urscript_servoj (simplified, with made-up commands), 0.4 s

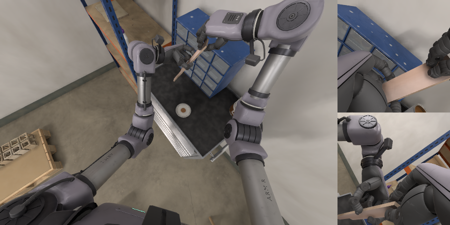R joints 60 -2 82 -130 101 128, 594 -18 1367, 32 27 -91, 17 93 34, 2, tips 15 38 124, 21 54 126, 5 56 126, -11 48 122, -29 50 110. L joints 39 -12 103 42 -93 50, 598 -2 1284, -17 -92 -35, -98 13 15, 11, tips 15 -27 109, 22 -60 109, 5 -46 63, -12 -43 56, -28 -40 51. Torso joints 582. Base. Camera 214 13 1669, 35 9 -93, 24 -97 0
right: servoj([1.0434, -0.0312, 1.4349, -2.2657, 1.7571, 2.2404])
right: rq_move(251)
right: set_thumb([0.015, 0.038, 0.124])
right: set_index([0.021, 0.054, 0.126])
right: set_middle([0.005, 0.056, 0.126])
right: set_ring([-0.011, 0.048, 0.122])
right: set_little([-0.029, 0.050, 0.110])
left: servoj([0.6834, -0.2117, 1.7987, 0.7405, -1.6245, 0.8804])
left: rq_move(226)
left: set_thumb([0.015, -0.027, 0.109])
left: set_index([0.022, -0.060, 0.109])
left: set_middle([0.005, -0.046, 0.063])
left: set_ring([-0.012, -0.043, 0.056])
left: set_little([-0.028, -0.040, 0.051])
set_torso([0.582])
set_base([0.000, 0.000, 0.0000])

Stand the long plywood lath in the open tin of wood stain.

right: servoj([1.1199, -0.0376, 1.3978, -2.2939, 1.8320, 2.2631])
right: rq_move(255)
right: set_thumb([0.019, 0.051, 0.120])
right: set_index([0.020, 0.043, 0.122])
right: set_middle([0.005, 0.050, 0.123])
right: set_ring([-0.011, 0.049, 0.122])
left: servoj([0.6871, -0.2260, 1.8261, 0.7568, -1.6161, 0.9520])
left: rq_move(255)
left: set_thumb([0.016, -0.037, 0.105])
left: set_index([0.021, -0.054, 0.105])
left: set_middle([0.005, -0.045, 0.063])
left: set_ring([-0.012, -0.042, 0.056])
left: set_little([-0.027, -0.040, 0.051])
